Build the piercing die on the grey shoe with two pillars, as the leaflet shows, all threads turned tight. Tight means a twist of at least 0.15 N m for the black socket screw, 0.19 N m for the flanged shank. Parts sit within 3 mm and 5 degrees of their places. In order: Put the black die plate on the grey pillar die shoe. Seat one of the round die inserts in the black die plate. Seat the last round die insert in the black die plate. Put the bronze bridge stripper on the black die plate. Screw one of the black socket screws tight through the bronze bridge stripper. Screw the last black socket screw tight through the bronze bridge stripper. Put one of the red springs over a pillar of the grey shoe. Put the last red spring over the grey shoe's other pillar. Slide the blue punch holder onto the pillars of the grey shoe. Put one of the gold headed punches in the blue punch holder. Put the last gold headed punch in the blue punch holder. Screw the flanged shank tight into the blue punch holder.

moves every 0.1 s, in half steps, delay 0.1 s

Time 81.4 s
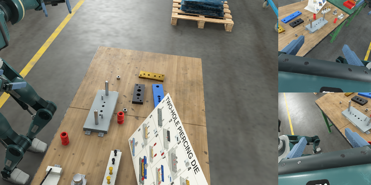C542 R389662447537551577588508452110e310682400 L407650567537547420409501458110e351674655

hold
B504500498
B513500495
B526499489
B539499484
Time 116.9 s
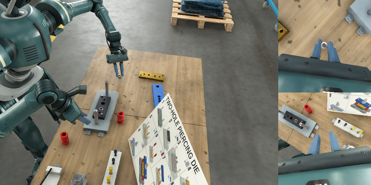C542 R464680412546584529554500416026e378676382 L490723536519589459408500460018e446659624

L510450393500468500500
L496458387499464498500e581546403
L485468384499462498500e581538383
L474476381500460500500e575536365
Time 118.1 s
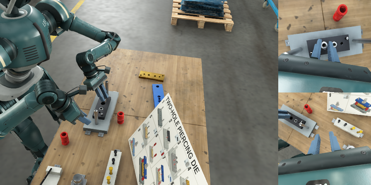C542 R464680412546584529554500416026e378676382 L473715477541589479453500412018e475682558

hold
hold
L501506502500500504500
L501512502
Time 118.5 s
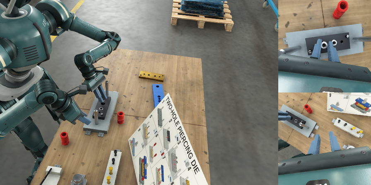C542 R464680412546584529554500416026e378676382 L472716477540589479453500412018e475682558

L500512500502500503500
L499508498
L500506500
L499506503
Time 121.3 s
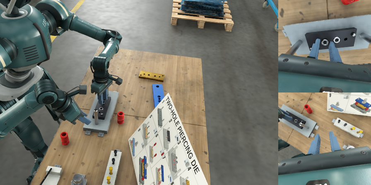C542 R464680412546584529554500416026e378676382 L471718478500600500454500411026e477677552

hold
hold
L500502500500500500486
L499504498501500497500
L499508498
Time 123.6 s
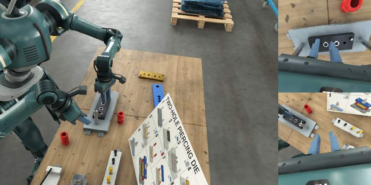C542 R464680412546584529554500416026e378676381 L477715478503600499455500411032e478673553

L595474575492490486533
L592482585493490483500
L588488590495490482500
L585494592495488482500
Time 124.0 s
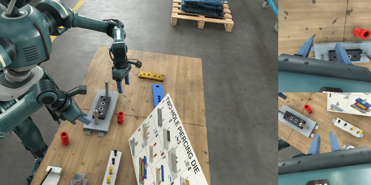C542 R464680412546584529554500416026e378676381 L498708495514599494461500408068e479668571

L582498596492488482500
L577502599494490481500
L575506603495488482500
L570512603496488484500
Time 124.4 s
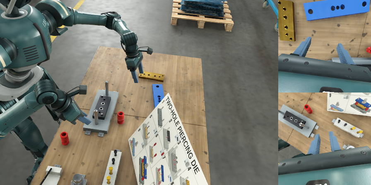C542 R464680412546584529554500416026e378676381 L517707516528596491469500405074e474666590

L565516606496490484500
L549528603497492486500
L534538596499494489500
L515540563499496494500
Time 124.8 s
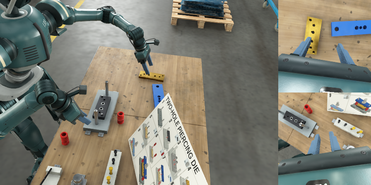C542 R464680412546584529554500416026e378676381 L530711539540591490477500403074e465665605

L504538532
L499524510
hold
hold
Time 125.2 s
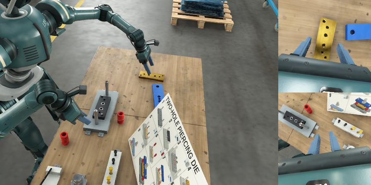C542 R464680412546584529554500416026e378676381 L532719549542590490478500402074e460666611

hold
L504518495
L507536492499498498500e507508489
L508542493
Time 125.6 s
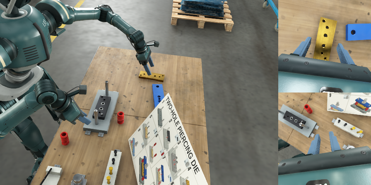C542 R464680412546584529554500416026e378676382 L533722548542590491479500402074e460666610

L510534497
L506530499
L504524500
L502514499
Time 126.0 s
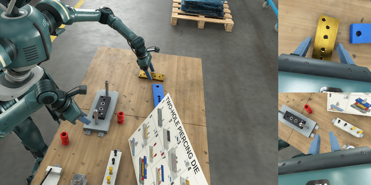C542 R464680412546584529554500416026e378676382 L535729547543590491479500402074e461669608

hold
hold
L500500500500500500460
L500500500500500500460
L500500500500500500460
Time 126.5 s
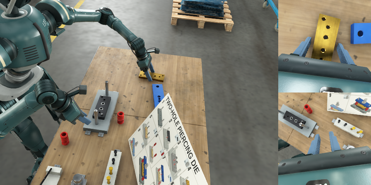C542 R464680412546584529554500416026e378676382 L535730547543590491479500402071e461670608

L500500500500500500460
L500500500500500500460
L500500500500500500490
L500500500500500500490
L500500500500500500490
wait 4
L505480488500504500500
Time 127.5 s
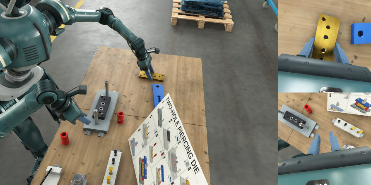C542 R464680412546584529554500416026e378676382 L535730547543590491479500402056e461670608

L508460474500508500500
L503436445499518498500
L484424419499528498500
L464426405499538498500
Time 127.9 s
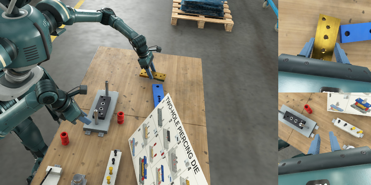C542 R464680412546584529554500416026e378676382 L535722539541590486469500405056e464669605

L450436404499544498500
L441444405499548498500
L436448403499552498500e522488469
L429454404500554500500e522490467
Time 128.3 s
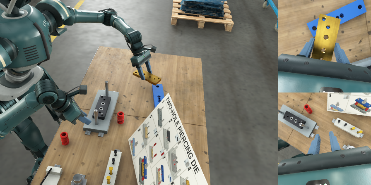C542 R464680412546584529554500416026e378676382 L524709517535590473439500421056e469667599

L424458407500556500500e522494462
L421464409498556501500e522496458
L418466413498556501500e522496453
L415472415500554500500e521498449
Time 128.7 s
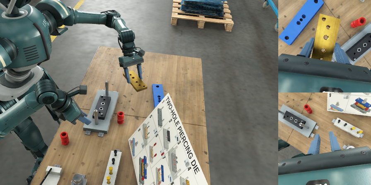C542 R464680412546584529554500416026e378676382 L507701497519590461411499454056e474665590

L411478417497552499500e519502441
L404488421498550501500e516506440
L402498429498544501500e513506442
L408518447499538498500
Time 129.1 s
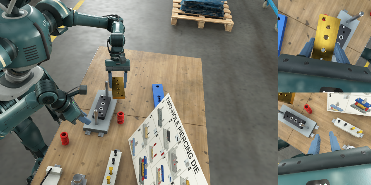C542 R464680412546584529554500416026e378676382 L486698478503590457400499493056e478666577

L415536468497530499500
L441548490498520501500
L470550503499510503500
L488550507500504500500
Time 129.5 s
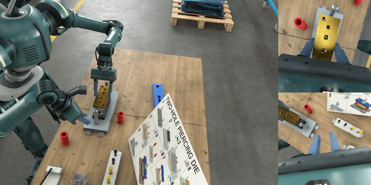C542 R464680412546584529554500416026e378676382 L471707472494590456401500513056e478671570

L498542504
L501522502500500500500
hold
hold
